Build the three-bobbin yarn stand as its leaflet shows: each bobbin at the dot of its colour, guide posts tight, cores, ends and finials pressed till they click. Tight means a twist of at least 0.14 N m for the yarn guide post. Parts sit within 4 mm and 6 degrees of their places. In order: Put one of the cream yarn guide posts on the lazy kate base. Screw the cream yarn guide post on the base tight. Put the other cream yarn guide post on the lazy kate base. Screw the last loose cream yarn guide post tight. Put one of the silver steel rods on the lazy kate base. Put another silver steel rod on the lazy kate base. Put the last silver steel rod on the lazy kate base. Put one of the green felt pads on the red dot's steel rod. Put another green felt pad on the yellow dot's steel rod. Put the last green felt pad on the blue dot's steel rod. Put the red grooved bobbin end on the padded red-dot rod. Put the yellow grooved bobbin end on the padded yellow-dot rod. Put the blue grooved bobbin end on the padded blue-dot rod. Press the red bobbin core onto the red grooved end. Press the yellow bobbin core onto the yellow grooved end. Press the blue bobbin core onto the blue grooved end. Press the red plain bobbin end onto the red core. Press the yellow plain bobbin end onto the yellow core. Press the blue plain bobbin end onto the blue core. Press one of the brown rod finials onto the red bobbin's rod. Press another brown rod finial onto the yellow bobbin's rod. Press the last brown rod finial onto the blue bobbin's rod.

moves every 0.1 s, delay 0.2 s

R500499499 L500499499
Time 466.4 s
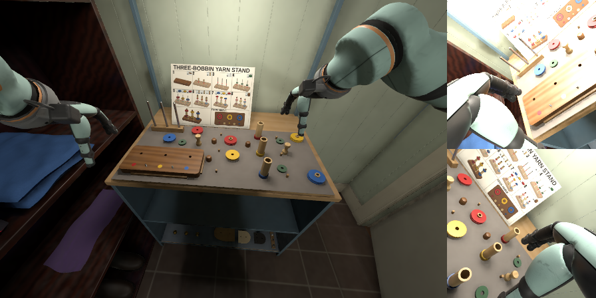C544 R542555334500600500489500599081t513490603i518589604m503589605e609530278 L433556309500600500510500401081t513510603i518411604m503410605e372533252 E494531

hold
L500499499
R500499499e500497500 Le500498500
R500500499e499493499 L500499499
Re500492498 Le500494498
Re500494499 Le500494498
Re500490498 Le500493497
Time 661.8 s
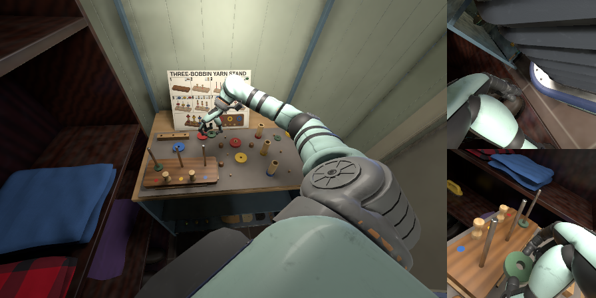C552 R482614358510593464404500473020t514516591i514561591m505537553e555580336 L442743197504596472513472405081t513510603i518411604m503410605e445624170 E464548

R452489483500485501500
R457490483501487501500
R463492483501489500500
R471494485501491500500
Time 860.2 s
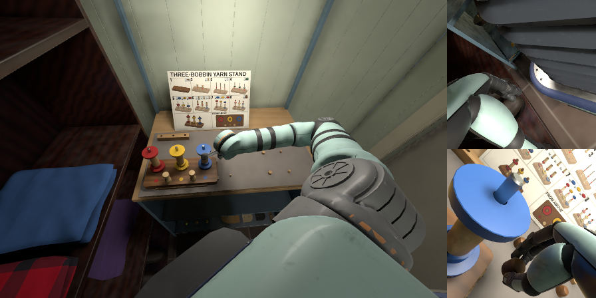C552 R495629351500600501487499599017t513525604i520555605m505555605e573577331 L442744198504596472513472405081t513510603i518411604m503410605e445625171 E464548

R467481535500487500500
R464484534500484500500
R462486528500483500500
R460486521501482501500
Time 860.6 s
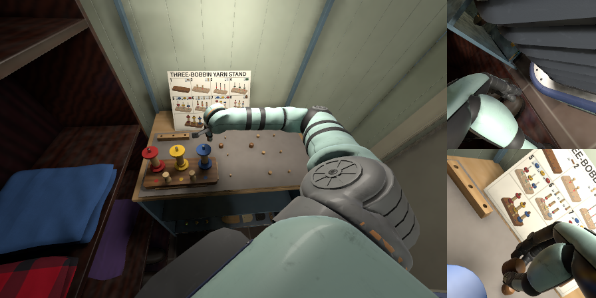C552 R481620366501600500467501594017t513526604i520555605m504555605e563574336 L442744197504596472513472405081t513510603i518411604m503410605e445625171 E464548

R460486514501481501500
R461487506501482501500
R461487498501482501500
R463487487500482501500
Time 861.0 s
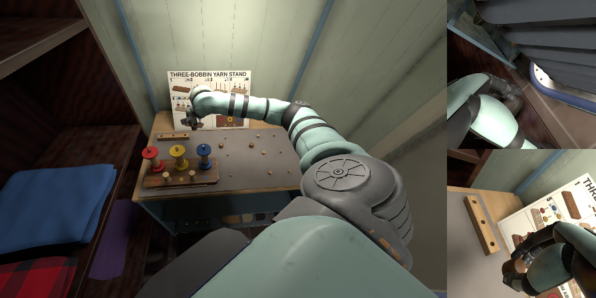C552 R461614374500600500440500580017t513526604i520555605m504555605e550573339 L442744197504596472513472405081t513510603i518411604m503410605e445625171 E464548

R465486476500482501500
R467487467501483500500
R469488461501484500500t500514495m501491496
R474489461500485501500
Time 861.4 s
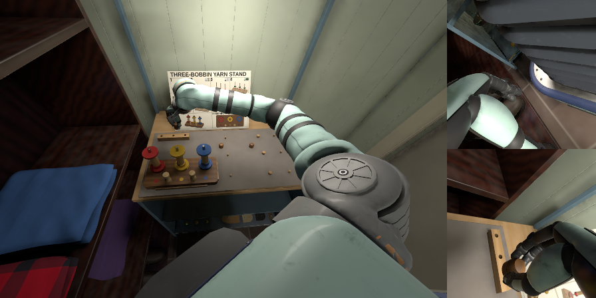C552 R447609364500600500422500563017t513526604i520555605m504555605e539572340 L442744197504596472513472405081t513510603i518411604m503410605e445625171 E464548

R478490464499487501500
R482491470500490500500
R487493476500492500500
R491495484500495500500
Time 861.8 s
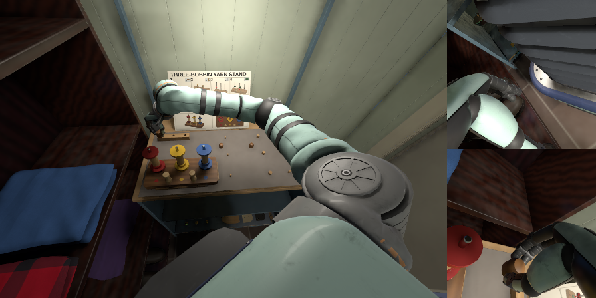C552 R437605349500600501411500546017t513525604i520554605m506555605e531572340 L442744197504596472513472405081t513510603i518411604m503410605e445625171 E464548

R497498493
R500499498
hold
hold
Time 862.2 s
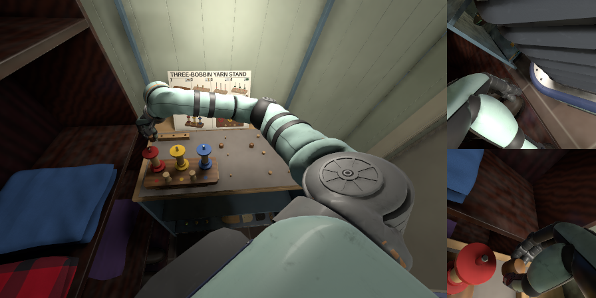C552 R434605345500600501409500542017t513525604i520554605m506555605e529571340 L442744197504596472513472405081t513510603i518411604m503410605e445625171 E464548

hold
hold
R502498499
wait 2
R501499499
hold
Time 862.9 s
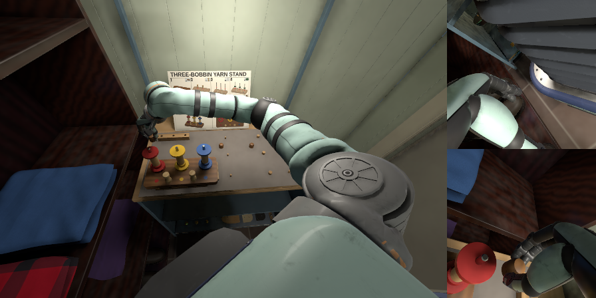C552 R435605345500600501409500543017t513525604i520554605m506555605e529571340 L442744197504596472513472405081t513510603i518411604m503410605e445625171 E464548

R500499498
R497499492
R495499485
R494500484
R494501486
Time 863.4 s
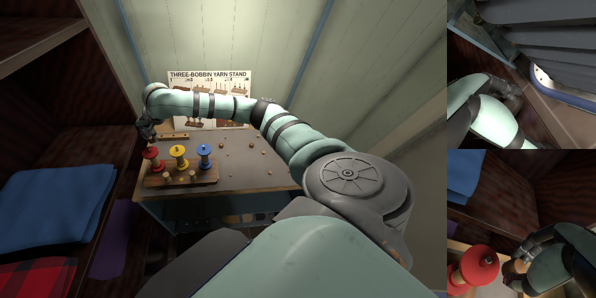C552 R433605342500600501409500542017t513525604i520554605m506555605e527572339 L442744197504596472513472405081t513510603i518411604m503410605e445625171 E464548

R496502490
R499503494
R501504497
R501504499
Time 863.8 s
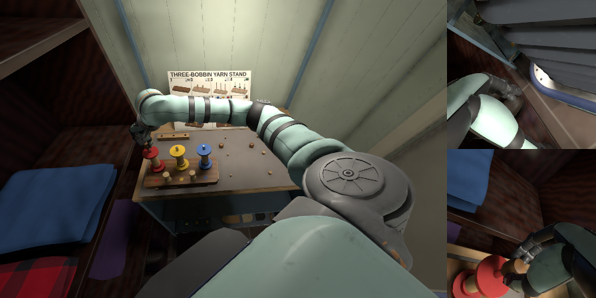C552 R431606338500600501409500543017t513525604i520554605m506555605e525573339 L442744197504596472513472405081t513510603i518411604m503410605e445625171 E464548

R501504500
R501503499
hold
R500499499
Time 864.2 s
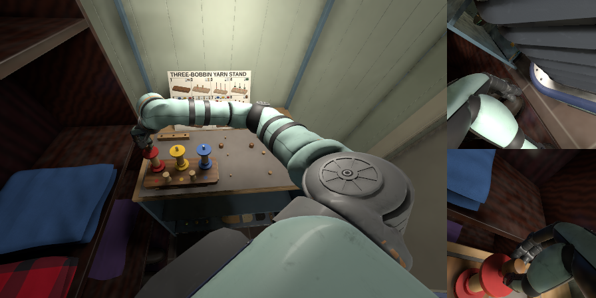C552 R431609338500600501409500543017t513525604i520554605m506555605e525574338 L442744197504596472513472405081t513510603i518411604m503410605e445625171 E464548

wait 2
R501500500
R501502500
R501502500
R501502499
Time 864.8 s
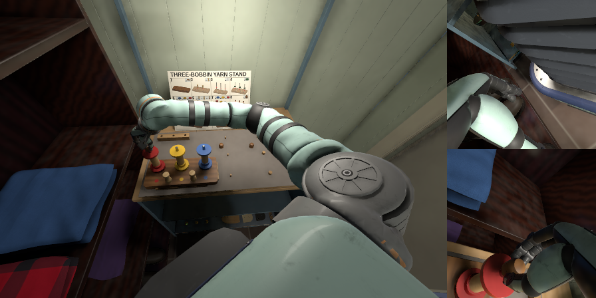C552 R431610338500600501409500543017t513525604i520554605m506555605e525575338 L442744197504596472513472405081t513510603i518411604m503410605e445625171 E464548

R501501499
R501501499
hold
hold
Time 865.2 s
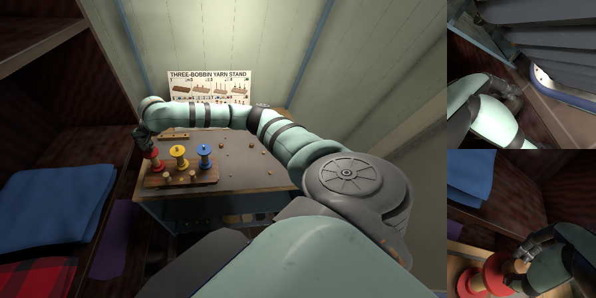C552 R431611338500600501409500542017t513525604i520554605m506554605e526575338 L442744197504596472513472405081t513510603i518411604m503410605e445625171 E464548

hold
R501499500500499500500t500508498i500497499m499496499
R501499500500498500500t500501500i500500501m500499500
R501499499500498500500t500499500i500501500m500501500
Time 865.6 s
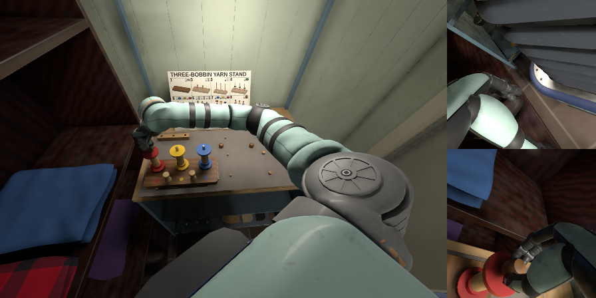C552 R431611338500600501409500542017t513525604i520554605m506554605e526576338 L442744197504596472513472405081t513510603i518411604m503410605e445625171 E464548

R501499499500498500500t500498500i500502500m501502500
Rt500498500i500502500m500502500
R501498500500499500500t500498500i500503500m500503500
R501495500t500492500i500508500m500508500
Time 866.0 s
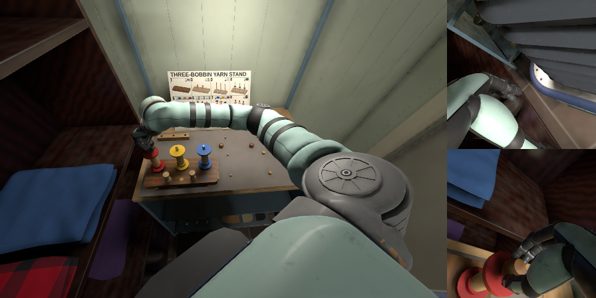C552 R431611338500600501408500539022t513522604i520556605m506557605e526576338 L442744197504596472513472405081t513510603i518411604m503410605e445625171 E464548

R501491500t500491500i500509500m500509500
R502481500500501500500t500492500
R506474503
R520482512500494500500
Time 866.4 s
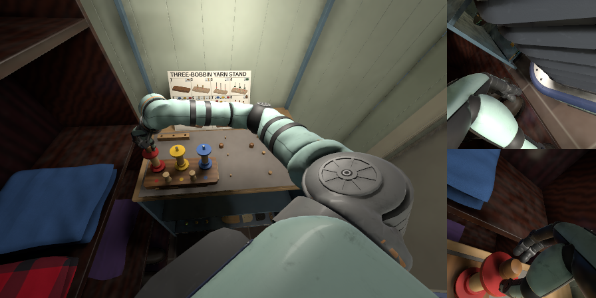C552 R432607338500600501408500539038t513514605i520565605m506565605e526573339 L442744197504596472513472405081t513510603i518411604m503410605e445625171 E464548

R533496521500486500500i500501500
R539509526499482500500
R540517527500481500500
R539521527500481500500
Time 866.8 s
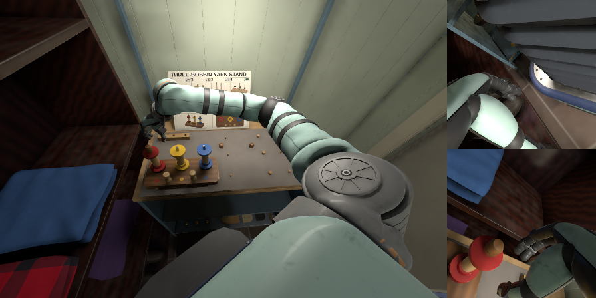C552 R446606348500600500402500519042t513512604i520566605m506566605e539572341 L442744197504596472513472405081t513510603i518411604m503410605e445625171 E464548

R538523526500482500500
R538524526500482500500
R539524526500481500500
R539524526500481500500
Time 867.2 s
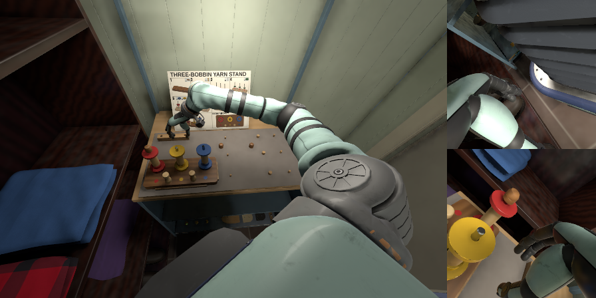C552 R461615358499600500400499494042t513512604i520566605m506566605e553576338 L442744197504596472513472405081t513510603i518411604m503410605e445625171 E464548

R538524526501482499500
R537524525501482499500
R537523524501482499500
R534520523501483500500
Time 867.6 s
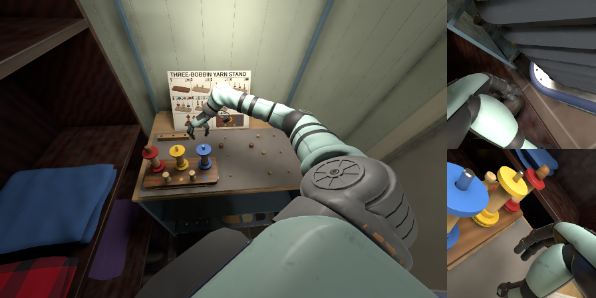C552 R478627370499600500406499467042t513512604i520566605m506566605e556579336 L442744197504596472513472405081t513510603i518411604m503410605e445625171 E464548

R529518520501485499500
R523514516501488499500
R518511512501491499500
R510505506
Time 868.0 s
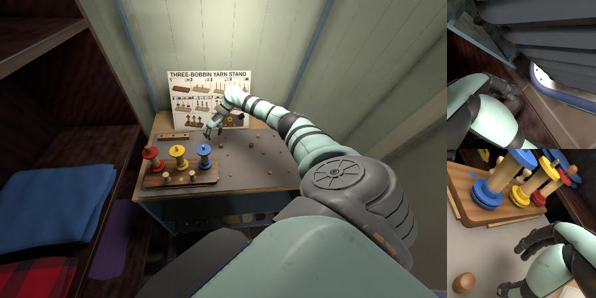C552 R492636379498600499416498446042t513512604i520566605m506566605e551581336 L442744197504596472513472405081t513510603i518411604m503410605e445625171 E464548

hold
hold
hold
hold
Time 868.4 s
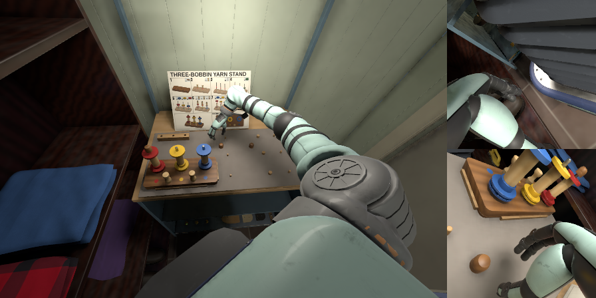C552 R494638381499600500418499443042t513512604i520566605m506566605e549581336 L442744197504596472513472405081t513510603i518411604m503410605e445625171 E464548

hold
hold
R499498499500499500500
hold
hold
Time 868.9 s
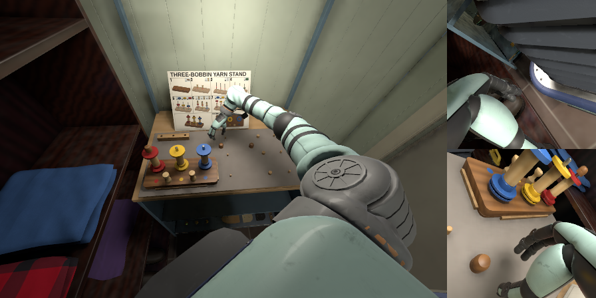C552 R494638381499600500418499442042t513512604i520566605m506566605e549581336 L442744197504596472513472405081t513510603i518411604m503410605e445625171 E464548

R507502489
R514508481
R512515483
R507519490
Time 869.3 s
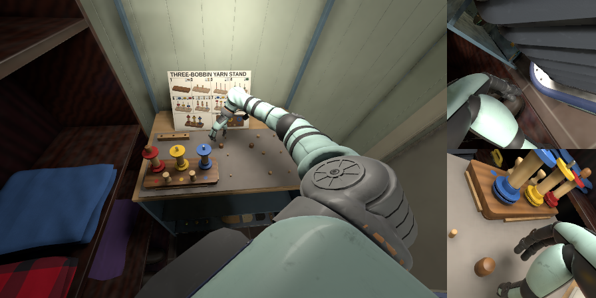C552 R497640377500600500418500442042t513512604i520566605m506566605e555583335 L442744197504596472513472405081t513510603i518411604m503410605e445625171 E464548

R503518495
R500513498
R500506499
hold
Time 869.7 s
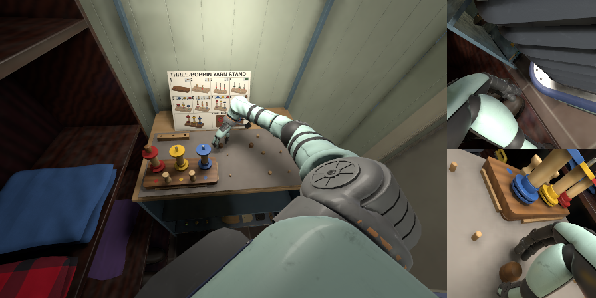C552 R499648375499600500418499442042t513512604i520566605m506566605e555587333 L442744197504596472513472405081t513510603i518411604m503410605e445625171 E464548

R500498499
hold
Rt500503500i500497500m500497500
Rt500505500i500495500m500495500
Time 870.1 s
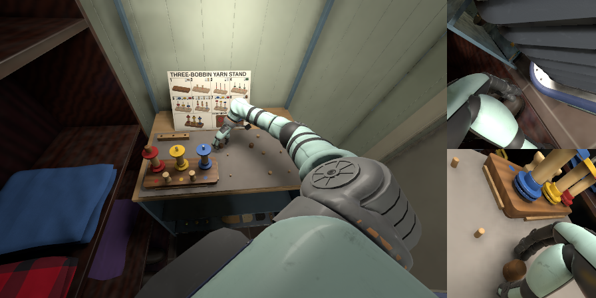C552 R499648375499600500418499442041t513512605i520566605m506566605e555587333 L442744197504596472513472405081t513510603i518411604m503410605e445625171 E464548

Rt500505500i500495500
Rt500505500i500495500m500495500
Rt500504500i500495500m500495500
Rt500504500i500495500m500495500
Rt500504500i500495500m500495500
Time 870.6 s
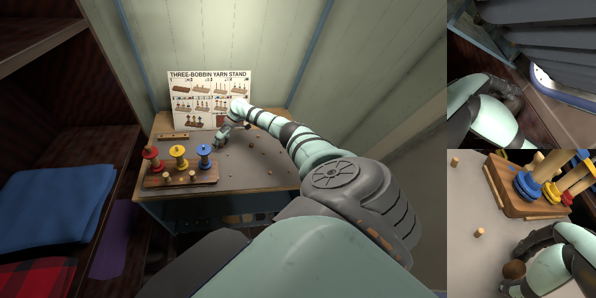C552 R499648375499600500418500442030t513518605i520560605m506560605e555587333 L442744197504596472513472405081t513510603i518411604m503410605e445625171 E464548

Rt499504500i500495500m500495500
Rt499505500i500495500m500495500
Rt499500500i500495500m499500500
Ri500495500
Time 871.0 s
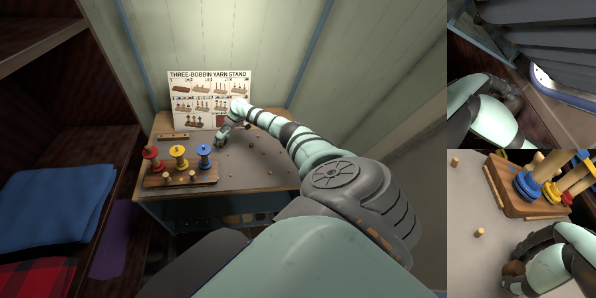C552 R499648375499600500418500442021t513521605i520554605m506555605e555587333 L442744197504596472513472405081t513510603i518411604m503410605e445625171 E464548

Rt500502500i500498500m500499500
Rt501510498i499498499m500495499
Rt502515496i499496498m500493498
hold
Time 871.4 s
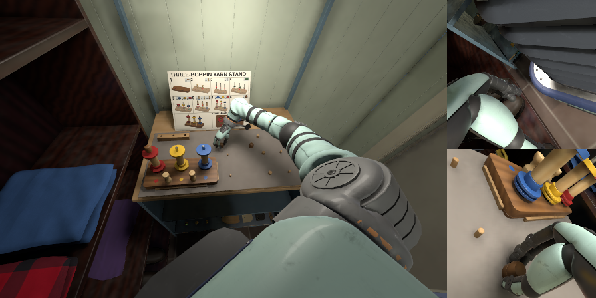C552 R499648375499600500418500442019t512521605i520550606m505555606e555587333 L442744197504596472513472405081t513510603i518411604m503410605e445625171 E464548

Rt501513496i499495498m500492497
R500495499i499494498
R499490498t500513497
R496481496500502500500
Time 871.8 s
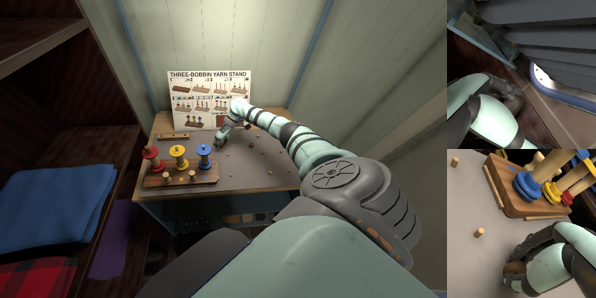C552 R499648375499600500418500442016t513524604i520550605m505554606e555587333 L442744197504596472513472405081t513510603i518411604m503410605e445625171 E464548

R491472493500504500500t501514496
R481467487500507500500t501515495m499491496
R471465481500510500500t501517495i498494498m499490496
R467465478500511500500i498493498
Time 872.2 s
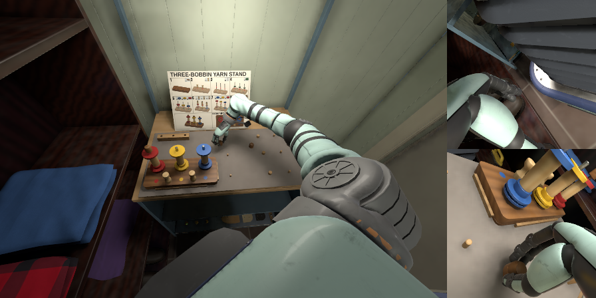C552 R495639373500600500416500446016t513524605i520550605m505554606e560583333 L442744197504596472513472405081t513510603i518411604m503410605e445625171 E464548

R465465477499512500500
R465465477499512501500
R465465477500512501500
R465466477500512501500
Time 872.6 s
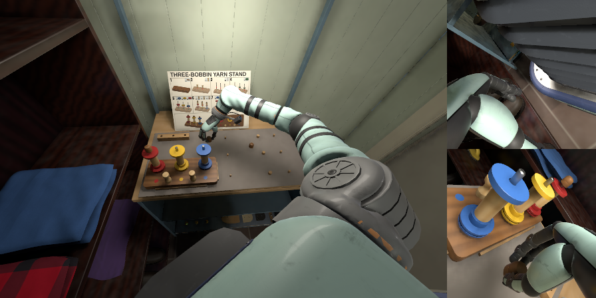C552 R481624364501600500408501462015t513524604i520550605m504554606e561578335 L442744197504596472513472405081t513510603i518411604m503410605e445625171 E464548

R466468477499512501500
R468473478499511501500
R471479481500510500500
R476484484500508500500
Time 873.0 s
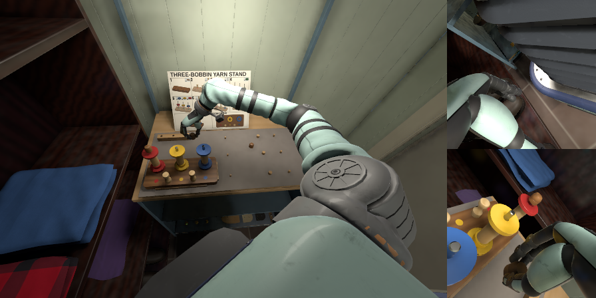C552 R465610354500600500402500480015t513524605i520550605m504554606e555573339 L442744197504596472513472405081t513510603i518411604m503410605e445625171 E464548

R482488488500506501500
R490493493500504501500
R498497497
hold
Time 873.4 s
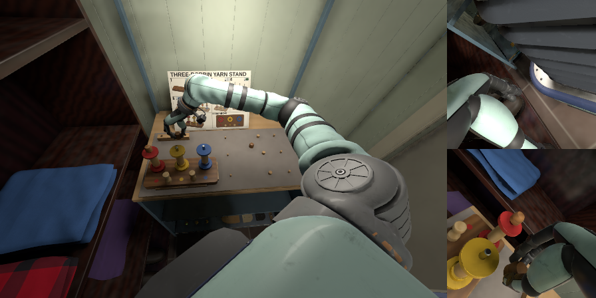C552 R455605348500600500400500491015t513524605i520550605m504554606e549571340 L442744197504596472513472405081t513510603i518411604m503410605e445625171 E464548

hold
hold
hold
R501498490
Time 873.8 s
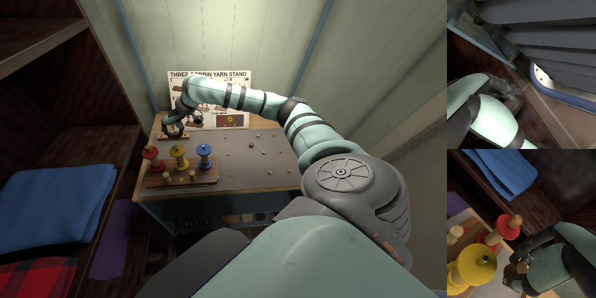C552 R455605348500600500400500492015t513524605i520550605m504554606e549571340 L442744197504596472513472405081t513510603i518411604m503410605e445625171 E464548

R502499482t500516495i499494498m500489496
R503500481
R502501483
R501503488
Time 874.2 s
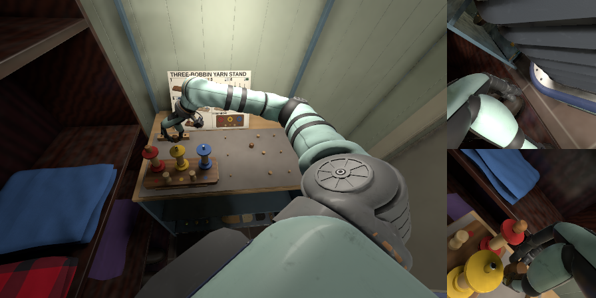C552 R456605341500600501400500492015t513524604i520550605m504554606e551571340 L442744197504596472513472405081t513510603i518411604m503410605e445625171 E464548

R501503493
R501503497
R500504498
R500504498
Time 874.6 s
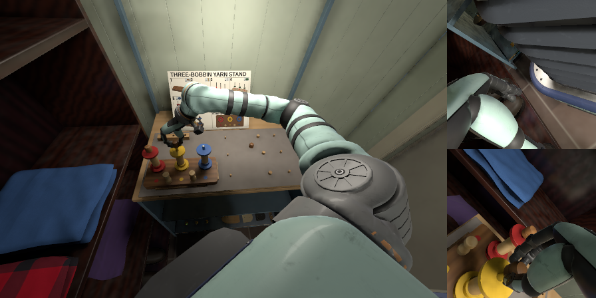C552 R456607339500600500400500492015t513524604i520550605m504554606e551572339 L442744197504596472513472405081t513510603i518411604m503410605e445625171 E464548

R500502499
R501500499
R501499499
hold
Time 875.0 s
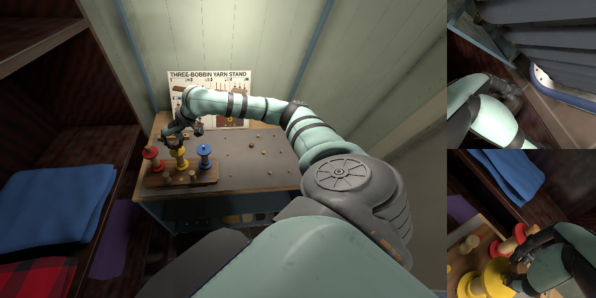C552 R456609339500600500400500492015t513524604i520550605m504554606e551573339 L442744197504596472513472405081t513510603i518411604m503410605e445625171 E464548

hold
R500501499
R500503499t499516495m501489495
R500503500
R500502500
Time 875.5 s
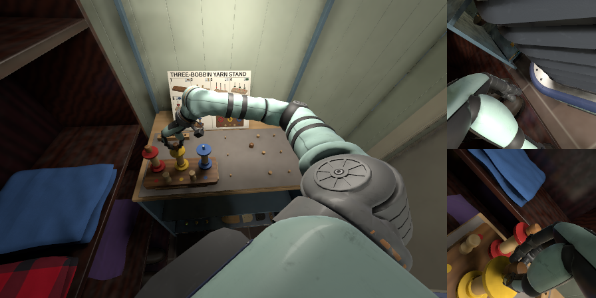C552 R456610339500600500400500491015t512524604i520549605m505554606e551574339 L442744197504596472513472405081t513510603i518411604m503410605e445625171 E464548

R500501499
hold
R501500499
hold
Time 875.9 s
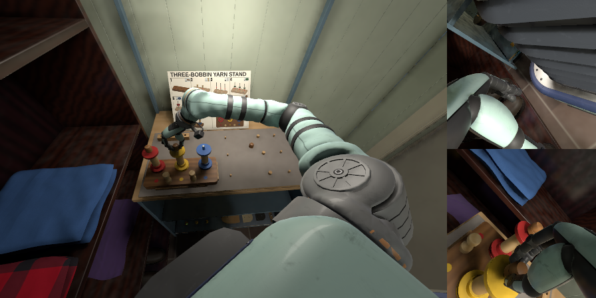C552 R456611339499600500400499491015t511524604i520549605m506555606e551574339 L442744197504596472513472405081t513510603i518411604m503410605e445625171 E464548

hold
R500500499500499500500t501512497i500497499m499491497
R500500499500498500500t500504499i500499500m500497499
R500499499500498500500t500499500i500501500m500501500
R500499500500498500500t500499500i500502500
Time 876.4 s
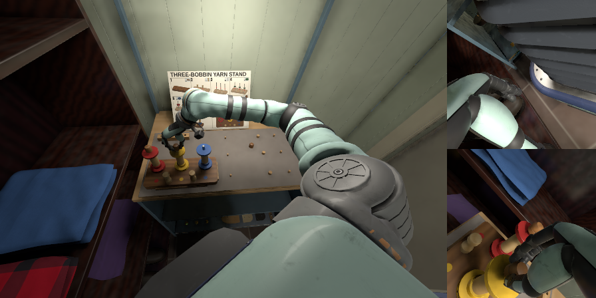C552 R456611339499600500400499491015t511524605i520549605m506555606e551575339 L442744197504596472513472405081t513510603i518411604m503410605e445625171 E464548

Rt500499500i500502500m500502500
R501498499500499500500t500498500i500503500m500502500
R501495499t500495500i500507500m500506500
R501491499t501490499i500513500m500510499
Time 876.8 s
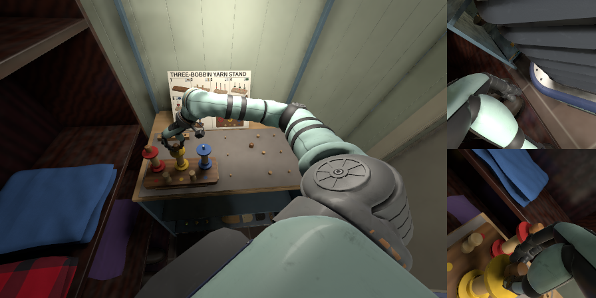C552 R456611339499600500401499488020t511522605i520551605m506557606e551575339 L442744197504596472513472405081t513510603i518411604m503410605e445625171 E464548

R502481500500502500500i500513500
R506474502500503500500t501494500
R521481511500500500500
R538493520500497500500
